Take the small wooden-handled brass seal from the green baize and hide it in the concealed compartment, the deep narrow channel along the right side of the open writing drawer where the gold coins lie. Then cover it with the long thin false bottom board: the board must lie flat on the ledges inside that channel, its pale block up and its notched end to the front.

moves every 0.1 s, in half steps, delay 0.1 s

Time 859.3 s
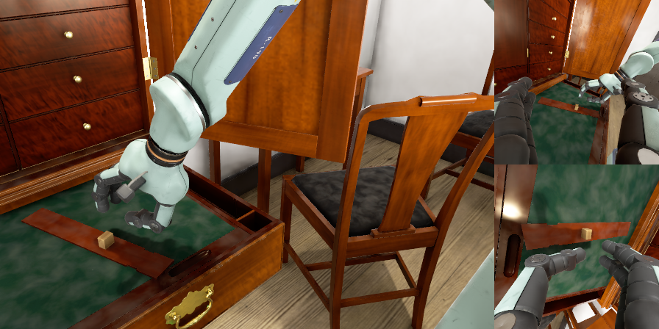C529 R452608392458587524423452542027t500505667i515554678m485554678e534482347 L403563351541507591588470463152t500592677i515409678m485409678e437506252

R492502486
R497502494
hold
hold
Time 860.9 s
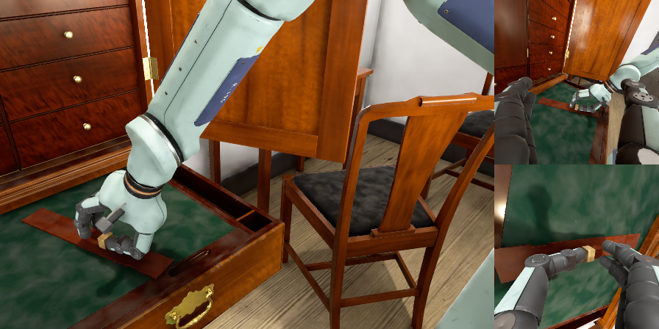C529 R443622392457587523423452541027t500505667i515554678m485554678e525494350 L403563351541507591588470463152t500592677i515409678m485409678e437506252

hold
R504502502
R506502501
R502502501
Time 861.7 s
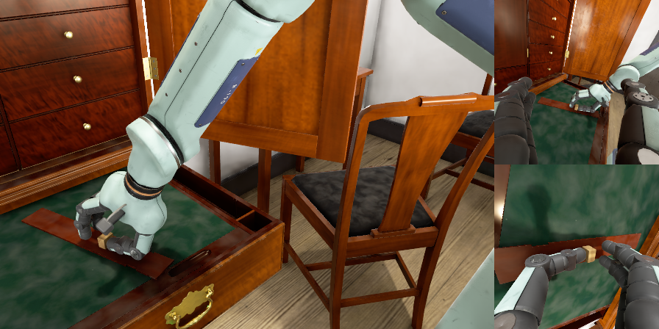C529 R443622393457587523423451541027t500505667i515554678m485554678e525495350 L403563351541507591588470463152t500592677i515409678m485409678e437506252

Rt500497503
hold
Rt500496503
Rt500496502i500492500m500491500
Rt500496501i500495501m500494501
Rt500500499i500496502
Rt500500499i500497502m500496502
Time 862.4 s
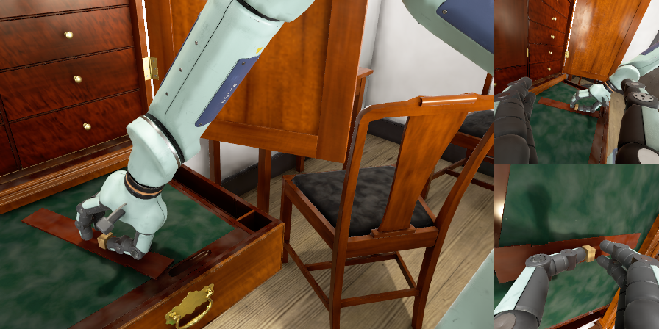C529 R443622393457587523423451541023t500504668i515550678m485549678e525495350 L403563351541507591588470463152t500592677i515409678m485409678e437506252

Ri500495501m500495501
Rt500498501i500494501m500494501
Ri500494500m500494500
Rt500497503i500494500m500494500
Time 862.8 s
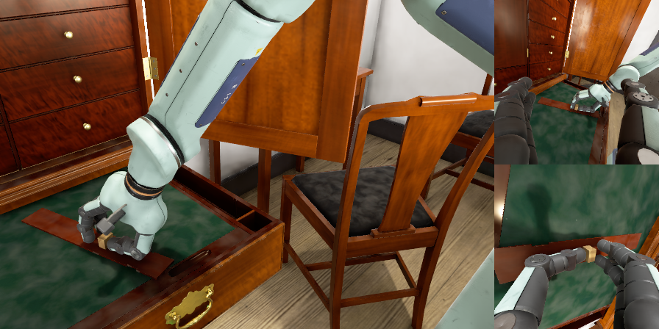C529 R443622393457587523423451541017t500505667i515546680m485544680e525495350 L403563351541507591588470463152t500592677i515409678m485409678e437506252

Ri500493500m500494500
Rt500498502i500494500m500494500
Rt500498502i500494500m500494500
Ri500494500m500493500
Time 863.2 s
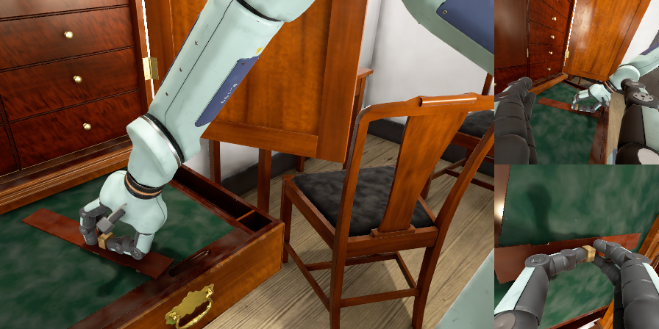C529 R443622393457587523423451541012t500504668i515538680m485539680e525495350 L403563351541507591588470463152t500592677i515409678m485409678e437506252

hold
hold
R500496500t500499500m500496499
R500490500i499497500
R500480500
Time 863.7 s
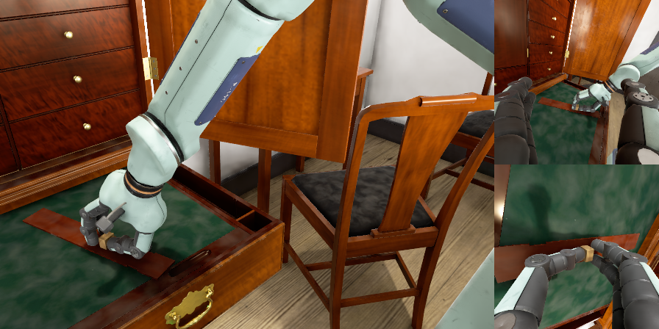C529 R443621393457587523423452541011t500502669i515535680m485536681e525494350 L403563351541507591588470463152t500592677i515409678m485409678e437506252

R500472500t500504497
R500476500t500506496m500497500
R500484500t500507496m500496500
R500492500t500506497i500498500m500495500
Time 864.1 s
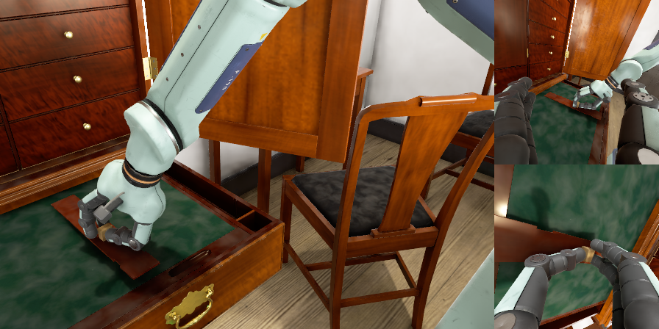C529 R443617393457587523423451541007t500505667i515534681m485535680e527492349 L403563351541507591588470463152t500592677i515409678m485409678e437506252

R500494500t500504499i500497500
Rt500501500m500495499
hold
hold
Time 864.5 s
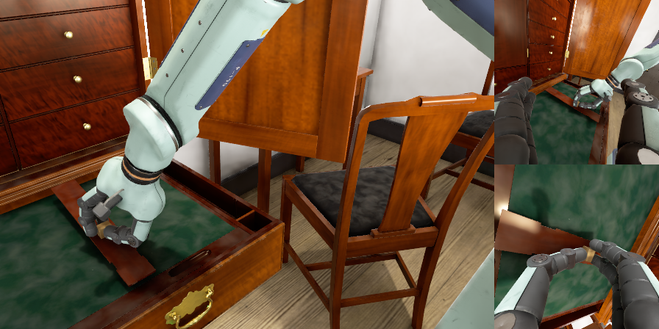C529 R443616393457587523423451541006t500506668i515532681m485536681e527491348 L403563351541507591588470463152t500592677i515409678m485409678e437506252

hold
R500508500
R500514500
R502520501
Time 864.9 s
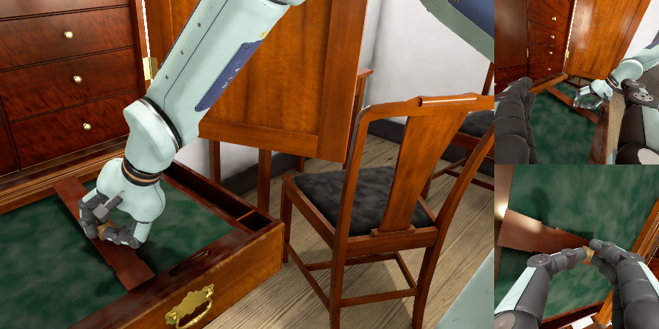C529 R443616393457587523423452541005t500506668i515532681m485535681e527491349 L403563351541507591588470463152t500592677i515409678m485409678e437506252

R502522501t500499497
R500520500t500495501
R500514500t500495501i500499500
R501508498t500495501i500498500
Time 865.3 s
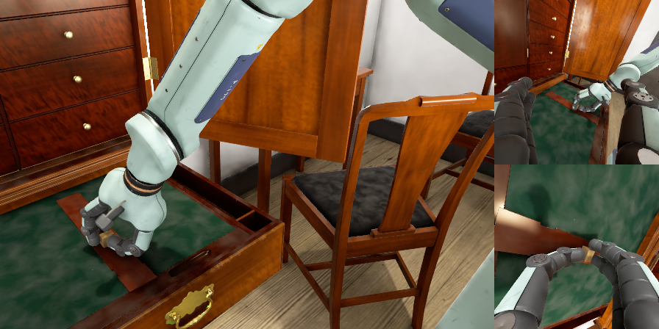C529 R443621393457587523423451541008t500503668i515531681m485536681e526494350 L403563351541507591588470463152t500592677i515409678m485409678e437506252

R501508498t500496500
Rt500502498m500496500
Rt500508496
Rt500506498m500496500
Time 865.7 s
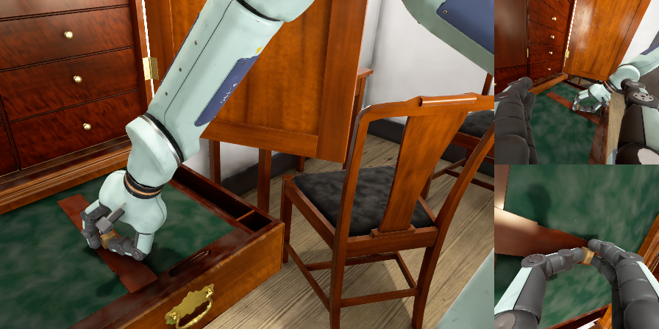C529 R443622393457587523423451541007t500502667i515530681m485532680e525495350 L403563351541507591588470463152t500592677i515409678m485409678e437506252

Rm500495499
Rt500499500i500504499m500507500
Rt500499500m500509501
Ri500504499m500509501
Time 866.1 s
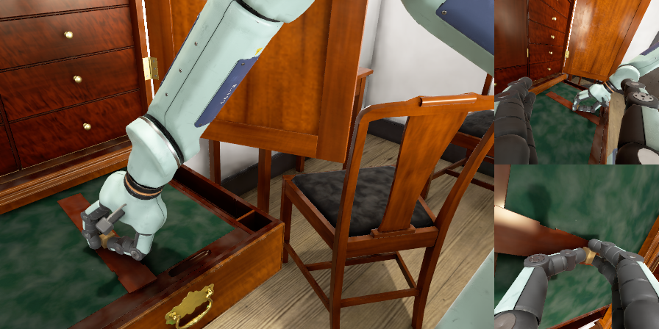C529 R443622393457587523423452541007t500504666i515531680m485536681e525495350 L403563351541507591588470463152t500592677i515409678m485409678e437506252

Ri500505500m500509501
Ri500506500m500508500
Ri500506500m500507500
Ri500506500m500506499
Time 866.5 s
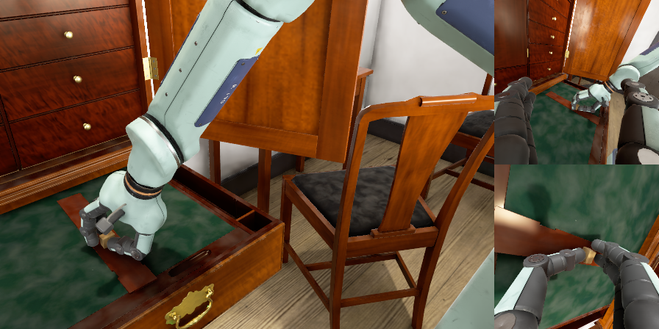C529 R443622393457587523423451541015t500504666i515537680m485546682e525495350 L403563351541507591588470463152t500592677i515409678m485409678e437506252

Ri500506500m500506499
Ri500506500
Ri500506500
Ri500506499
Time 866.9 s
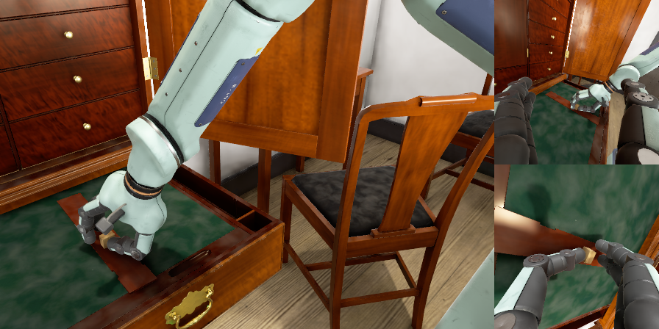C529 R443622393457587523423451541022t500504666i515544680m485553681e525495350 L403563351541507591588470463152t500592677i515409678m485409678e437506252

Ri500505499
Ri500505499
Ri500506499
R501500498500508500500i500505499
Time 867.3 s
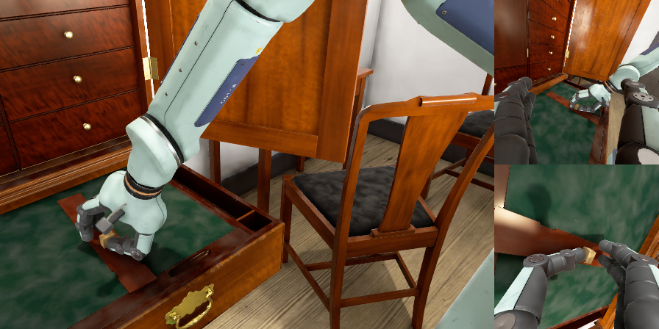C529 R443622393457587523423451541025t500504666i515550679m485553681e525495350 L403563351541507591588470463152t500592677i515409678m485409678e437506252

R503500495500516500500
R501498494500520500500
R500500496500520500500m500501499
R499500497500520500500m500503498
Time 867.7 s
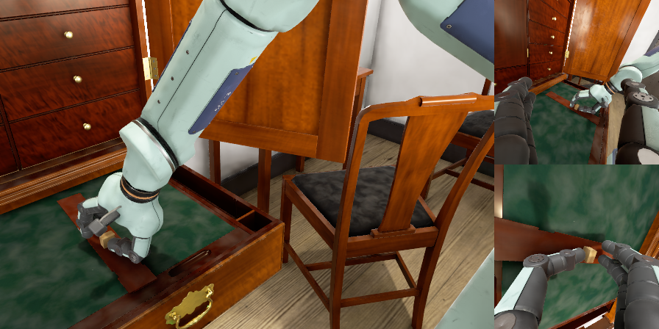C529 R443622392460588527428452550027t500504666i515554678m485553681e524496343 L403563351541507591588470463152t500592677i515409678m485409678e437506252

R497500496500520500500
R497500496501520498500m500501499
R498502499501520498500m500499499
R498500499502520501500m500499499e489530446
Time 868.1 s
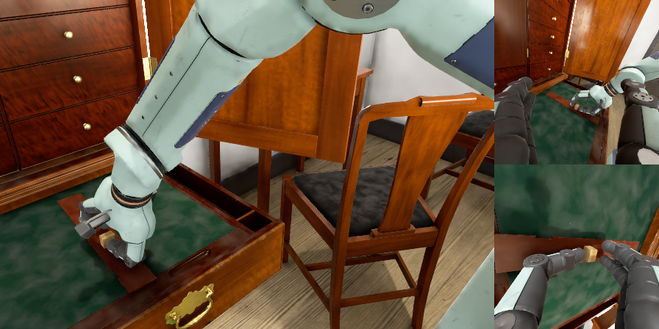C529 R443622392464588532435452559029t500504666i515554678m485556679e521500332 L403563351541507591588470463152t500592677i515409678m485409678e437506252

R498500499502518501500
R498500499500510500500
R496502503500504500500
hold
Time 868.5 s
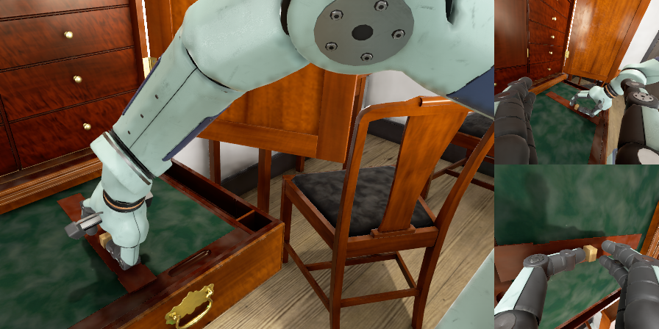C529 R442622392468588537443452567028t500504666i515554678m485554678e519506324 L403563351541507591588470463152t500592677i515409678m485409678e437506252

hold
hold
Ri500492500m500491500
Ri500496501m500495501
Ri500496501m500496501
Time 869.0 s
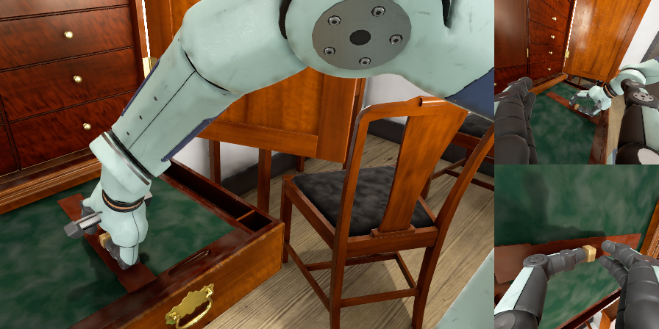C529 R442622392469587537443452567028t500504666i515554678m485554678e519506323 L403563351541507591588470463152t500592677i515409678m485409678e437506252

Ri500497501m500496501
Ri500496501m500495501
Ri500495501m500495501
Ri500495501m500494501
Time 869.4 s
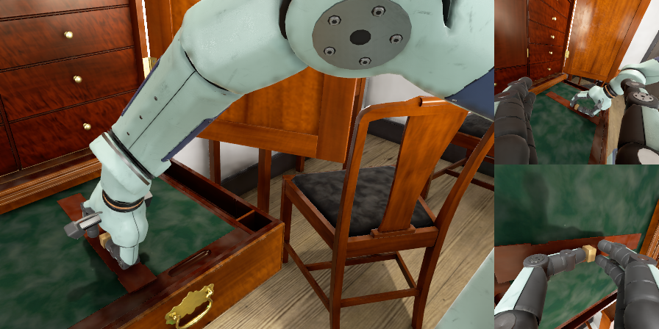C529 R442622392469587537443452567020t500504666i515547679m485546680e519506323 L403563351541507591588470463152t500592677i515409678m485409678e437506252

Ri500495500m500494500
Ri500494500m500494500
Ri500494500m500494500
Ri500495500m500494500
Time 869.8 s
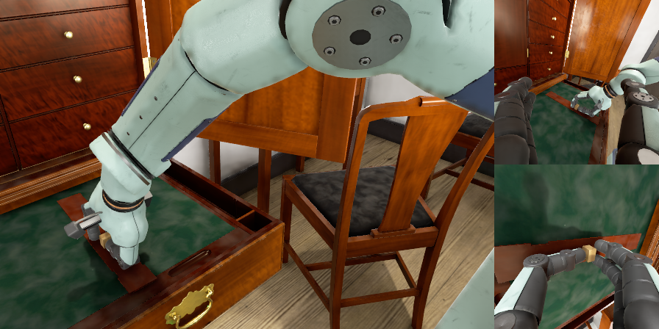C529 R442622392469587537443452567013t500504666i515541680m485540680e519506323 L403563351541507591588470463152t500592677i515409678m485409678e437506252

Ri500495500m500494500
Ri500495500m500494500
Ri500495501m500494500
hold
Ri500496501
Ri500494500m500496499
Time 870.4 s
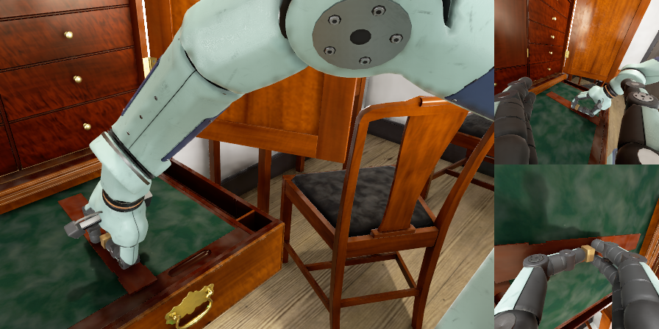C529 R442622392468587537443451567009t500504666i515535681m485535681e519506323 L403563351541507591588470463152t500592677i515409678m485409678e437506252

hold
R500496500
R500488500
R500480500
R500474500
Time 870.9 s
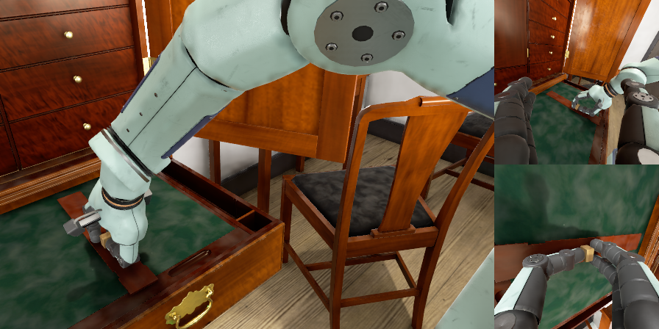C529 R442621392469588537443452567009t500503667i515534681m485534681e519506323 L403563351541507591588470463152t500592677i515409678m485409678e437506252

R499476502
R499482502
R500490500
R500494500
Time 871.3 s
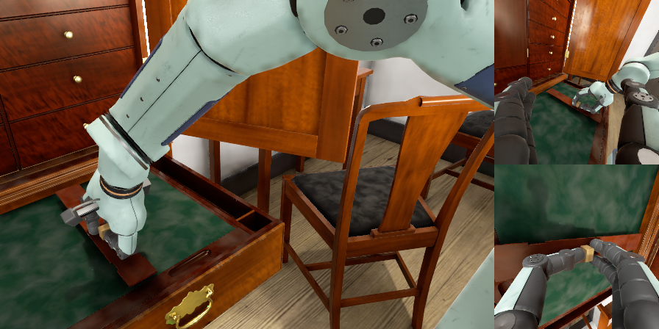C529 R442617392469588537443452567009t500503667i515534681m485534680e520503323 L403563351541507591588470463152t500592677i515409678m485409678e437506252

hold
hold
hold
R504498505
R511498513
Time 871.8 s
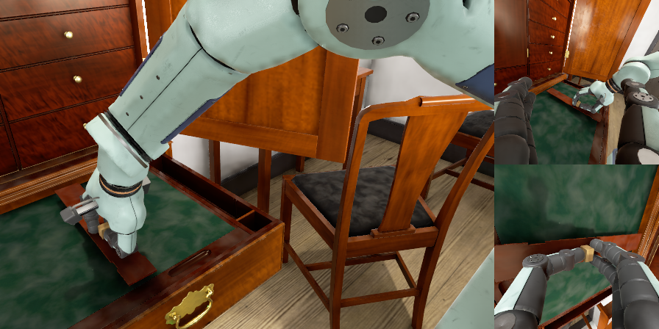C529 R442616392469588537443452567009t500503667i515534681m485534680e521503323 L403563351541507591588470463152t500592677i515409678m485409678e437506252

R522496523502498501500
R529492534504498502500
R539490546505498503500
R548490558508498502500
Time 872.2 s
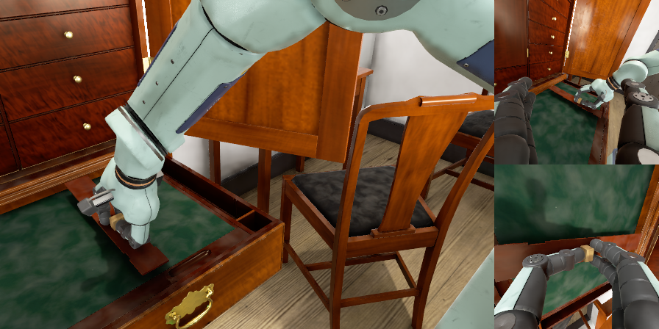C529 R447615398467586538443450565009t500503667i515534681m485534680e522499327 L403563351541507591588470463152t500592677i515409678m485409678e437506252

R558488568508498502500
R563488576507498504500
R566490579509498505500
R568492580510498503500
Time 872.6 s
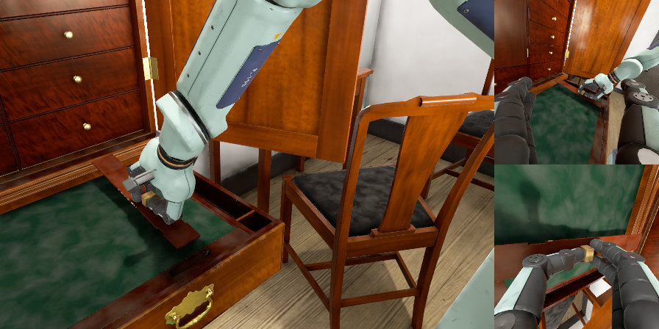C529 R460612414464583543443445561009t500503667i515533681m485534680e527491339 L403563351541507591588470463152t500592677i515409678m485409678e437506252

R564494578508498502500
R562496575508498502500
R555498566507498504500
R547498555505498503500
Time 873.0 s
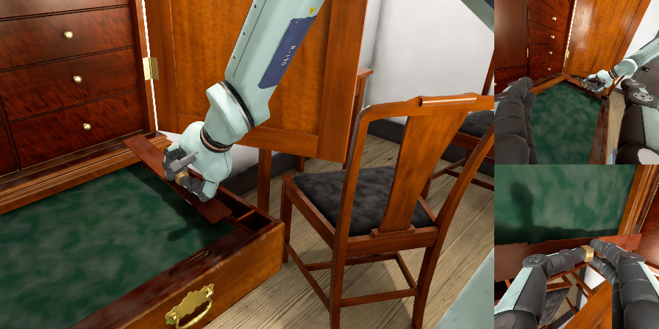C529 R472611428462580547444440557009t500503667i515533681m485534680e534484357 L403563351541507591588470463152t500592677i515409678m485409678e437506252

R537498545504498500500
R529500534504498500500
R520502522
R513504514
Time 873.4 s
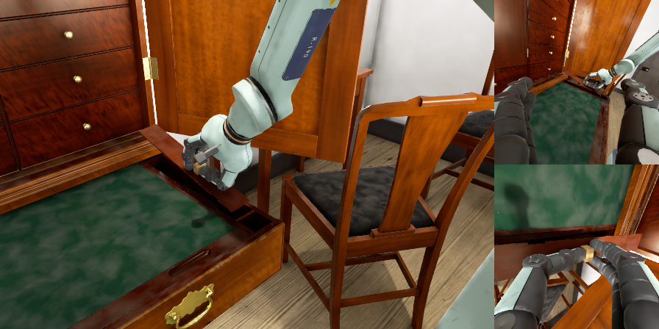C529 R481611439460578549443437553009t500502667i515533681m485534680e540483369 L403563351541507591588470463152t500592677i515409678m485409678e437506252

R506508506
R502512501
R500512500
R500508500
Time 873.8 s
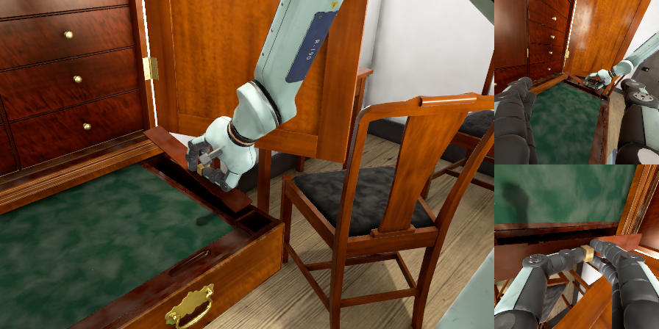C529 R482613441461578549443437553009t500502667i515533681m485534680e541483372 L403563351541507591588470463152t500592677i515409678m485409678e437506252

R500506500
hold
hold
hold
R500502500
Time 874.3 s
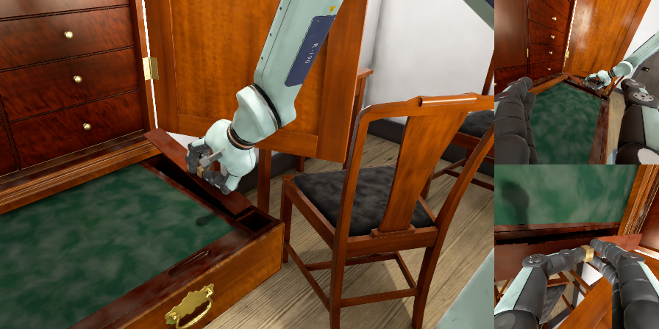C529 R482614441460577549443437553009t500502667i515533681m485534680e540484372 L403563351541507591588470463152t500592677i515409678m485409678e437506252

R500504500501500503500
R500508500
R500508500500500500500
R498510499
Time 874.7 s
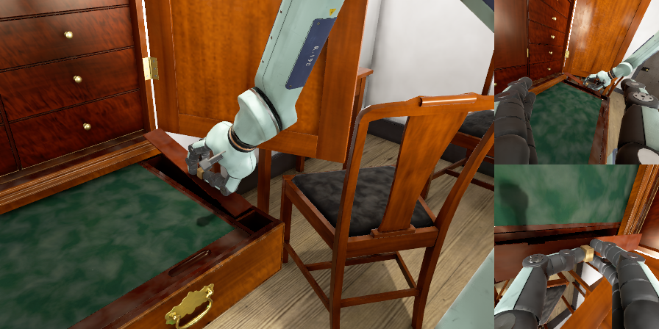C529 R482616441460577550444436553009t500502667i515533681m485534680e540485373 L403563351541507591588470463152t500592677i515409678m485409678e437506252

R498510499
R500510500
R500508500
R500508500
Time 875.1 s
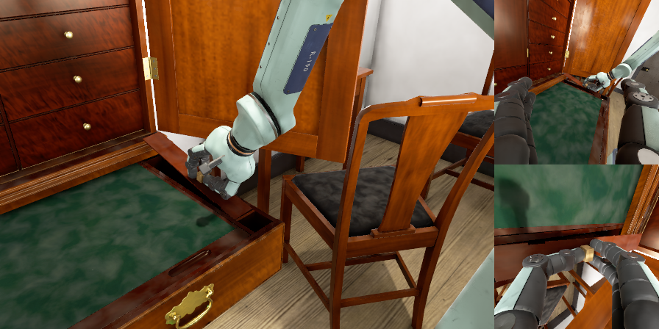C529 R482618441460577549444437553009t500502667i515533681m485534680e539487374 L403563351541507591588470463152t500592677i515409678m485409678e437506252

R500508500
R500508500
R500510500
R500510500
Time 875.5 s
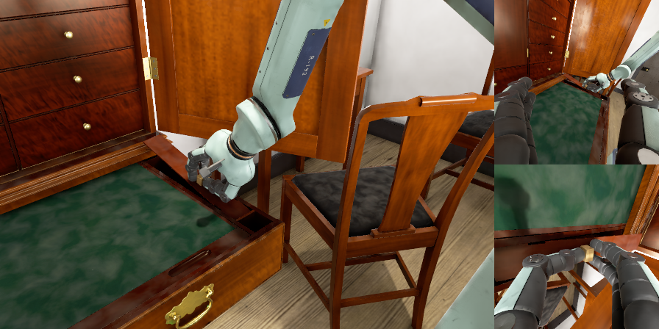C529 R481620440460577549444437553009t500502667i515533681m485534680e538488375 L403563351541507591588470463152t500592677i515409678m485409678e437506252

R502510501498500504500
R502510501
R502510501495498504500
R501510498495498504500
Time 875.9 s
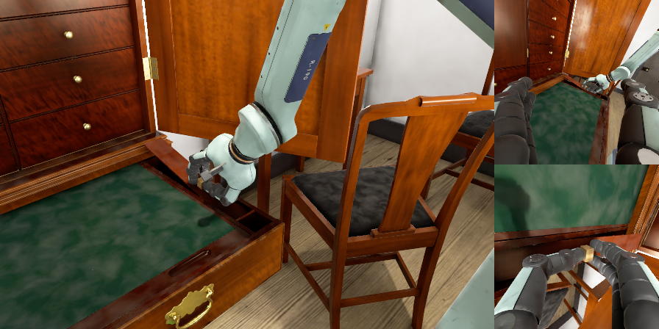C529 R482622441459577549445436554009t500502667i515533681m485534680e539489377 L403563351541507591588470463152t500592677i515409678m485409678e437506252

R502510501
R502512501498500504500e512506527
R501512498498498504500e514506528
R502512501
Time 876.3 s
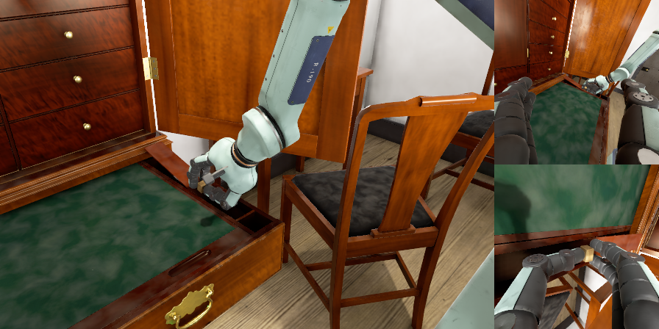C529 R482625441456577546446436555009t500502667i515533681m485534680e541491383 L403563351541507591588470463152t500592677i515409678m485409678e437506252

R500510500497500501500
R500510500
R502510501500500500500
R500510500
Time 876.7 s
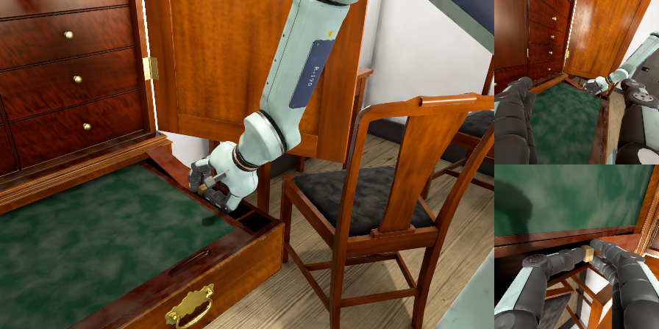C529 R482627441456577545446437556009t500502667i515533681m485534680e542492386 L403563351541507591588470463152t500592677i515409678m485409678e437506252

R500510500
R500510500498500499500
R499510502496500495500
R497508501494500494500
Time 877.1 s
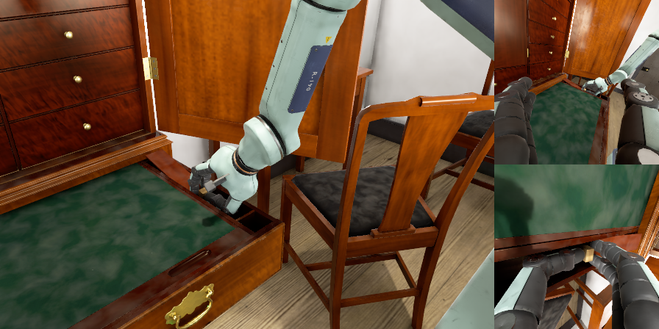C529 R482629441457578545446438556009t500502667i515533681m485534680e541494386 L403563351541507591588470463152t500592677i515409678m485409678e437506252

R497508501494500494500
R499508502494500494500
R499508502493500492500
R499508502493500492500
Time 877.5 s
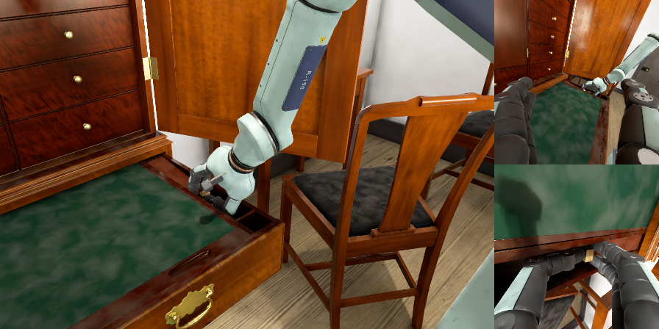C529 R482632441460582541443443559009t500502667i515533681m485534680e540495386 L403563351541507591588470463152t500592677i515409678m485409678e437506252

R497508501492500493500
R497508501492500493500
R499508502494498494500
R498508499496498495500
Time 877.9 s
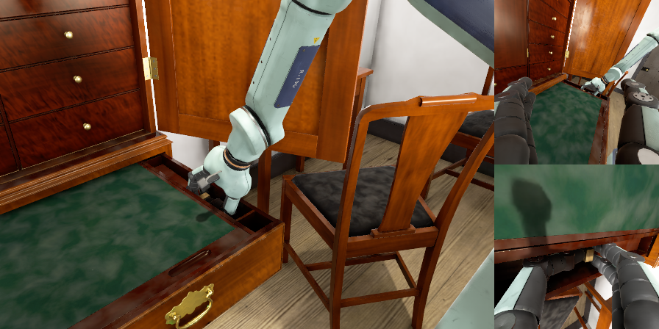C529 R481633441465586536440450562009t500502667i515533681m485534680e539496386 L403563351541507591588470463152t500592677i515409678m485409678e437506252

R500508500
R500508500
R498508499
hold
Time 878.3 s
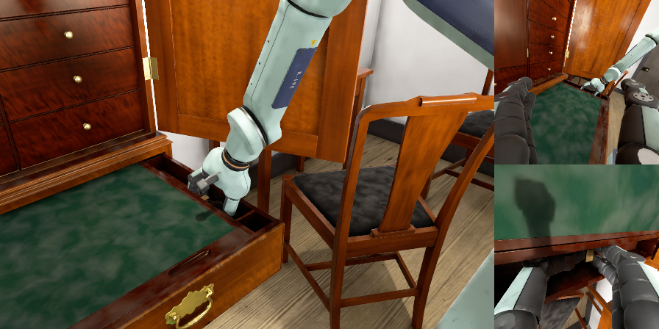C529 R481635441466587535439451563009t500502667i515533681m485534680e538498387 L403563351541507591588470463152t500592677i515409678m485409678e437506252

hold
Rt500499500i500508500m500508500
Rt500499500i500509501m500509501
Rt500500501i500509501m500509501
Rt500499501i500509501m500509501
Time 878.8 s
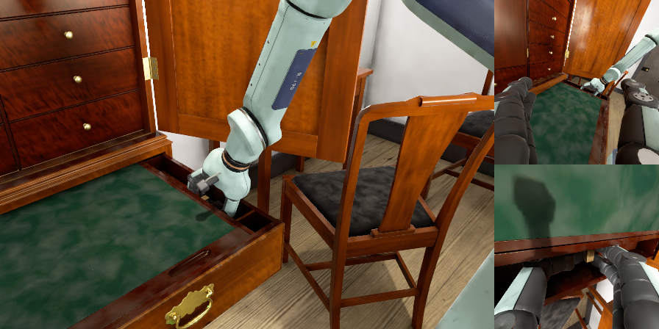C529 R481635441466587535439451563013t500503666i515538682m485539681e538498387 L403563351541507591588470463152t500592677i515409678m485409678e437506252

Ri500509501m500509501
Ri500509500m500509500
Ri500509500m500507500
Rt500499501i500507500m500505499
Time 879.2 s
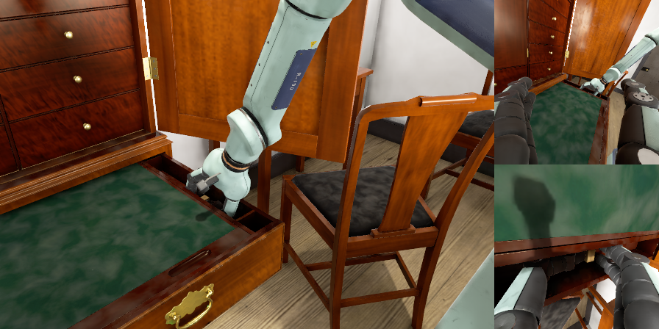C529 R481635441466587535439451563022t500504666i515546683m485550682e538498387 L403563351541507591588470463152t500592677i515409678m485409678e437506252

Ri500507499
hold
Ri500504498
Ri500504499
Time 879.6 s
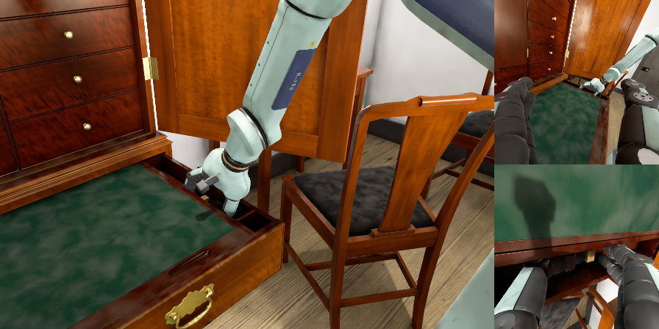C529 R481635441466587535439451563027t500504666i515552683m485554681e538498387 L403563351541507591588470463152t500592677i515409678m485409678e437506252

Ri500504499
R502492496
R505482496
R505462496i500500501
